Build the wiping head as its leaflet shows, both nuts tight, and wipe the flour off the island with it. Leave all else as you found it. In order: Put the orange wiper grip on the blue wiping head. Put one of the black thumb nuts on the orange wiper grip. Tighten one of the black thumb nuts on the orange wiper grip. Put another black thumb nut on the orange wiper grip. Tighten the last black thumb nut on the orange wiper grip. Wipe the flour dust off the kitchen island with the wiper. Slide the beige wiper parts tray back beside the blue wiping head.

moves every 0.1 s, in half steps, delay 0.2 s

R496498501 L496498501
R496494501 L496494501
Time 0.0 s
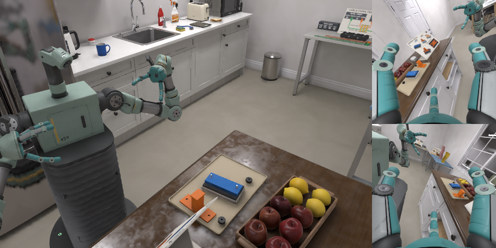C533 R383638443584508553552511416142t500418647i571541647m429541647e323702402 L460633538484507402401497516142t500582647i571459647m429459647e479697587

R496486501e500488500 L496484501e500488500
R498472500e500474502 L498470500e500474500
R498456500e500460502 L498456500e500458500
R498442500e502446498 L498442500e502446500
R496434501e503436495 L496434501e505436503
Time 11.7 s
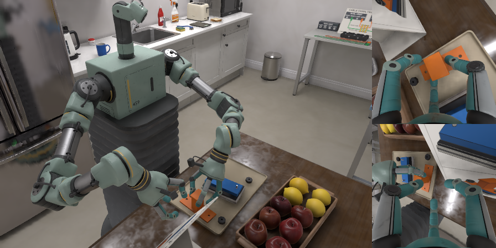C533 R490659389553582523425557466050t500467647i528516647m471516647e402648392 L511683414461582459428500570052t500531647i531482646m469482647e545648506

Lt500500499i496502500m504502500
Li500499500m504502500
Li501500500m504503500
Li501500500m504503500
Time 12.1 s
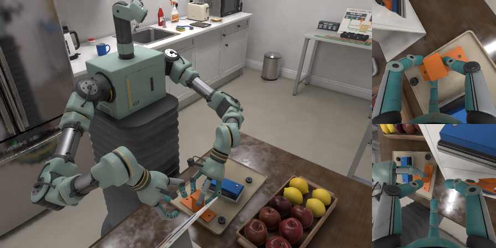C533 R490659389553582523425558466050t500467647i528516647m471516647e402648392 L511683414461582459428500570044t500528647i527484647m474485647e545648506

Lt500501500m504503500
Lm504503500
Li499501500m501500500
L499494504t500494499i492505498m507504497
L499482504t500488496i485509494m513508493
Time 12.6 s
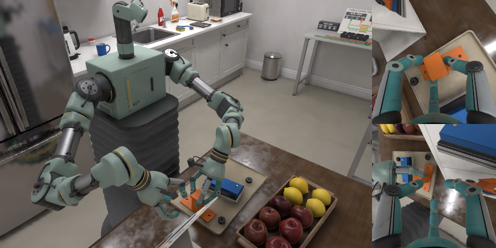C533 R490659389553582523425558466050t500467647i528516647m471516647e402648392 L511683414461582459428500570042t500530646i528484647m479488647e545648506

L503468506500498500500t500484494i481511491m518511490e501490496
L517458518500494500500
L533456533500488500500t500484495i491507496m512511494
L559454554500484500500t500484494i496507498m506511496
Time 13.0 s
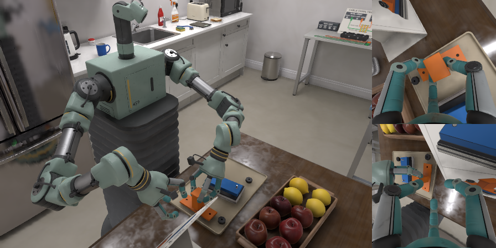C533 R490659389553582523425558467050t500467647i528516647m471516647e402648392 L512680414461583459428500569025t500528646i514489642m489488642e546646507

L580452573500480500500i498507499
L594450583500478500500i498508498m504512495e555484582
L596450586500476500500e552484587
L585456578500480500500i498509498m503513496e542484576
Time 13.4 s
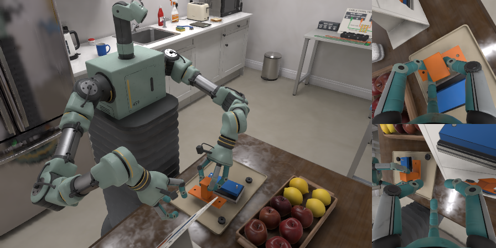C533 R490659389553582523425558467050t500467647i528516647m471516647e402648392 L523673424466583455421500561023t500527646i513489642m491488643e554644517

L571464564500482500500e532486564
L547482543500488500500m502514496
L526500526500492500500
L512508514
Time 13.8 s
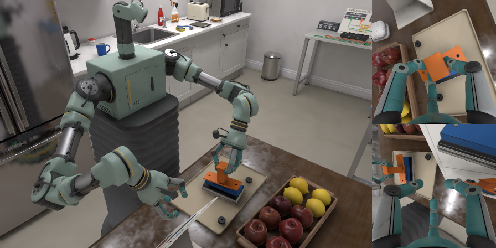C533 R490659389553582523425558466050t500467647i528516647m471516647e402648392 L535667434470582452415501553023t500527646i513489643m491489643e559642527

L505506507i500509498m502514496
hold
hold
hold
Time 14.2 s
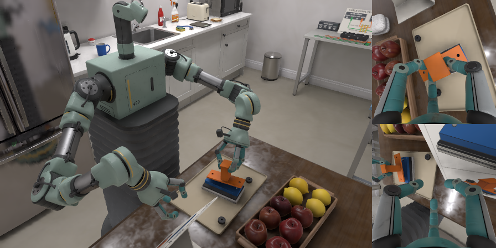C533 R490659389553582523425558467050t500467647i528516647m471516647e402648392 L537668436472582451414500551023t500528646i513489643m490489643e560643531

Li501509498m501515495
hold
L499496504
L499494506i502509498m500515496
hold
L499494504
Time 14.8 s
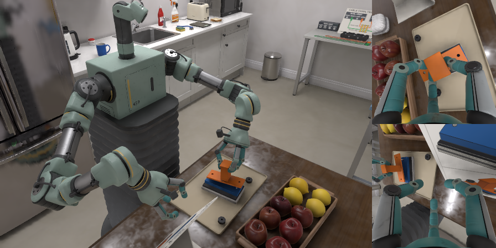C533 R490659389553582523425558466050t500467647i528516647m471516647e402648392 L537668436472583451414500551023t500529646i513490643m490490643e561643531

Li503510499
hold
Lt500482493m499514497
hold
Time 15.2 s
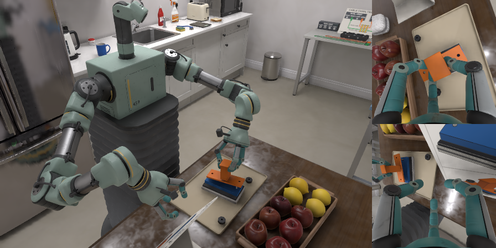C533 R490659389553582523425558466050t500467647i528516647m471516647e402648392 L537668436472583451414500551024t500529646i514490643m490490643e561643531

L498500502505502503500
L496504501509506505500
L496506501513510506500
L496506499515512506500
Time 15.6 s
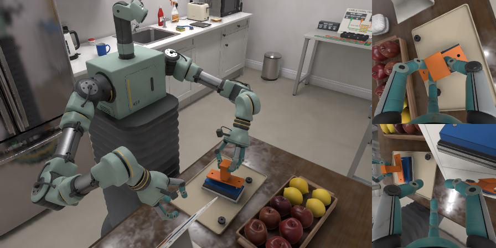C533 R490659389553582523425558466050t500467647i528516647m471516647e402648392 L537669436470583453414498552024t500529646i514490643m490490643e560642530

L496508501
L498508500
L499512504
L501512504
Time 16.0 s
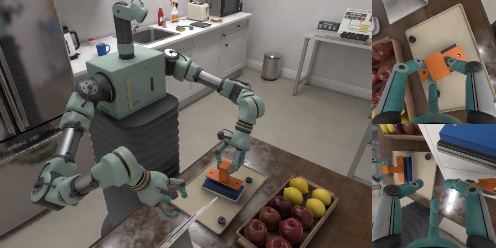C533 R490659389553582523425558467050t500467647i528516647m471516647e402648392 L536670436466585460417493556024t500529646i514490643m490490643e560640527

L501512504
L501512504
L499512504
L499512504
